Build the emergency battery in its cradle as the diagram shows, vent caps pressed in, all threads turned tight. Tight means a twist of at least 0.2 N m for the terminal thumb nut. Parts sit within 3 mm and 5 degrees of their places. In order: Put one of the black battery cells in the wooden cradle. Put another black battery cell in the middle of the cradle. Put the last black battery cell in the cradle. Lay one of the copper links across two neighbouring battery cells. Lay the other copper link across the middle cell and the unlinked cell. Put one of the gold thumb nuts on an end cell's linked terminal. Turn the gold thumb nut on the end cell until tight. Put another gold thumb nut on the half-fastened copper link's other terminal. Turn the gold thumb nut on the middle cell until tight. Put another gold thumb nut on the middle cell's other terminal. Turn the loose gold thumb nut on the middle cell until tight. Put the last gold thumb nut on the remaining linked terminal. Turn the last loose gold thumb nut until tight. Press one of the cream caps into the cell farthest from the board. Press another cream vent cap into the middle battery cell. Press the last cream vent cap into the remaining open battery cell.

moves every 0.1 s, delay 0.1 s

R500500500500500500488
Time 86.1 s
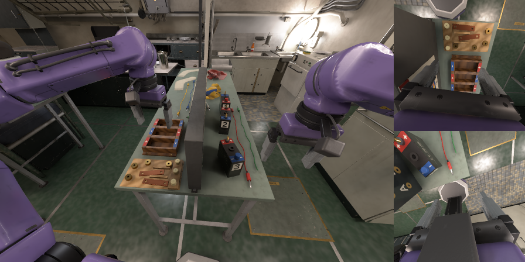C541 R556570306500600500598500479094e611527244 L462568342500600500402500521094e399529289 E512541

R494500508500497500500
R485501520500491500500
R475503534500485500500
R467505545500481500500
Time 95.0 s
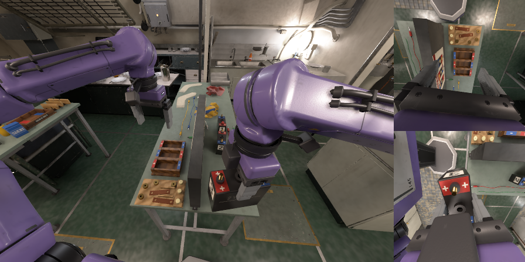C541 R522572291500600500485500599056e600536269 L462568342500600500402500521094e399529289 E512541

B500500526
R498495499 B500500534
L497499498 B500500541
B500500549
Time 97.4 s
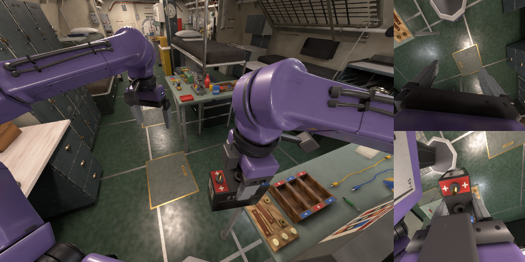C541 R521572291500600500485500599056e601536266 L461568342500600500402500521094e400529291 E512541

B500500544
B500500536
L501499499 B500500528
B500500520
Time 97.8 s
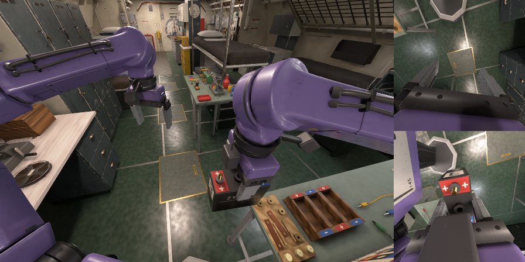C541 R521572291500600500485500599056e600536269 L461568342500600500402500521094e399529289 E512541

B500500511
B502500506
L501499499 B508500511
R501495499 B518500524
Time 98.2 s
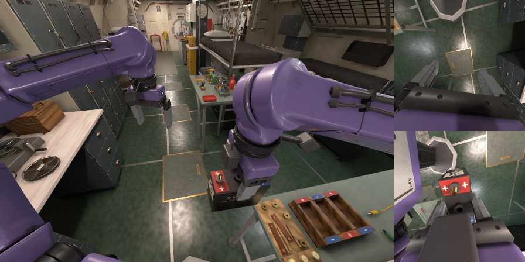C541 R521572291500600500485500599056e600536269 L462567342500600500402500521094e399529290 E512541

B529501540
L498502504 B539502553
B547503563
R497496504 L497502503 B553503570
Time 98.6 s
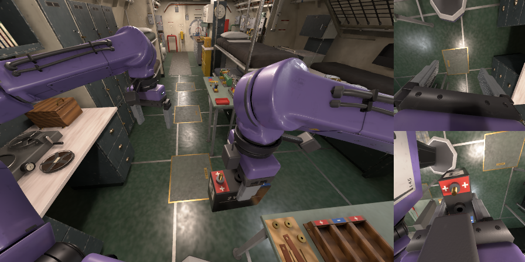C541 R521572291500600500485500599056e600536269 L462567342500600500402500521094e398529289 E512541

B558504575
L498499498 B560504579
B560504580
B557504577
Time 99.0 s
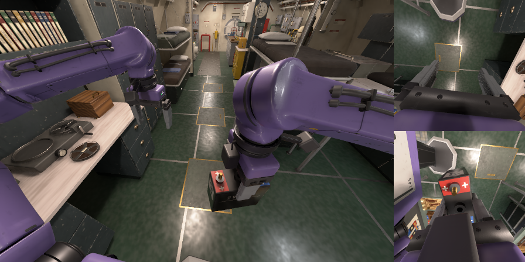C541 R521572291500600500485500599056e599535269 L461567342500600500402500521094e398529289 E512541

B553504572
B548503564
B540503553
B531502540
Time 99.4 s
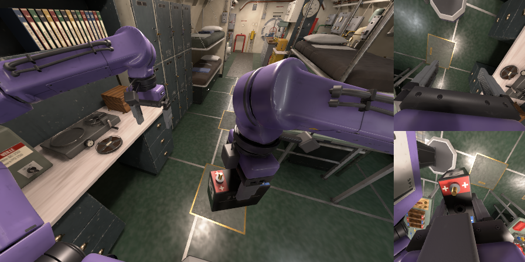C541 R521572291500600499485501599056e600535268 L461568342500600500402500521094e399529288 E512541

L501498496 B521501527
L501498495 B510501511
R502495494
L502498495
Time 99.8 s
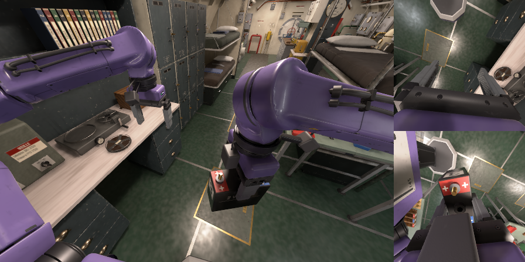C541 R521572291500600499485501599056e600535268 L462568342500600500402500521094e399529288 E512541

hold
R499495499
hold
hold
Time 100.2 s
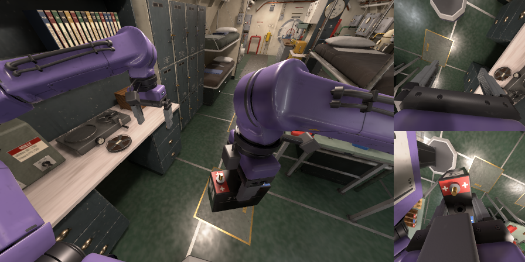C541 R522572291500600500485500599056e600536269 L462567342500600500402500521094e399529289 E512541

hold
hold
B500500500
B501500498
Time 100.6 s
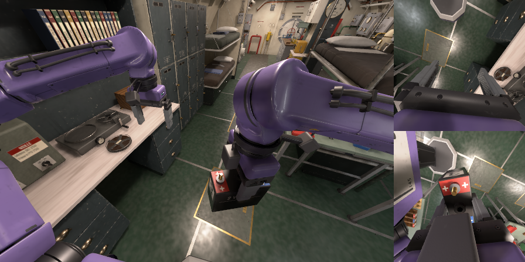C541 R521572291500600500485500599056e600536269 L462568342500600500402500521094e399529289 E512541

B503500495
B507500491
B510500486
B514500480
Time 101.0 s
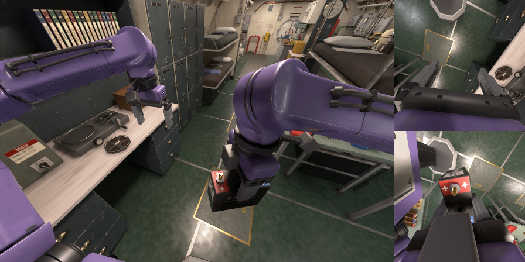C541 R522572291500600500485500599056e600536269 L462567342500600500402500521094e399529289 E512541

B517500475
B520499471
L501500500 B522499467
B525499463
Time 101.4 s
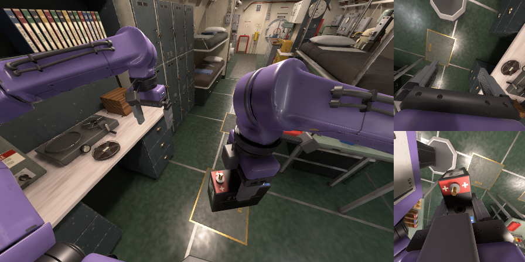C541 R522572291500600500485500599056e600536269 L462568342500600500402500521094e399529289 E512541

R501495499 B529499460
B532498455
B535498450
B537498447
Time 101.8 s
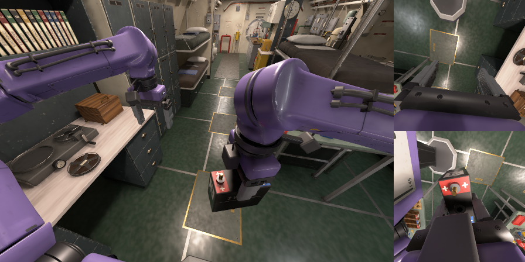C541 R522572291500600500485500599056e601536269 L462568342500600500402500521094e399529289 E512541

B540497445
L501499499 B543497441
B545497438
B548497437
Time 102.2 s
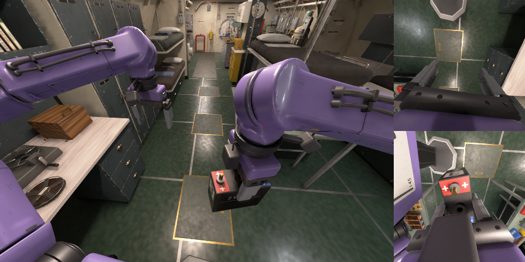C541 R522572291500600500485500599056e601536269 L462567342500600500402500521094e399528289 E512541

L501500500 B550496433
B552496430
B554496428
B556496427
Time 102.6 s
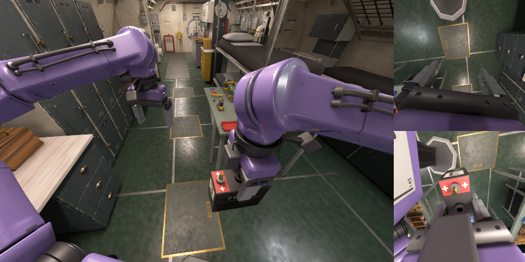C541 R522572291500600500485500599056e601536268 L462568342500600500402500521094e400528289 E512541

B558495424
B560495421
B562495420
L502499499 B563495418
